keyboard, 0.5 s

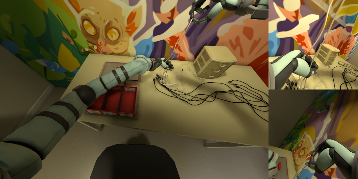R 199 138 384, -55 80 24, -54 -56 63, 0, tips 14 33 91, 16 44 92, 6 38 52. L 211 373 387, 85 44 -28, -31 0 -95, 0, tips 7 -37 103, 18 -42 103, 4 -47 106. Base. Head 2 44. Camera 532, -1 84 55, 100 1 0

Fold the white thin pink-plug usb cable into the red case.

R> r7 L> a1 f17 w1
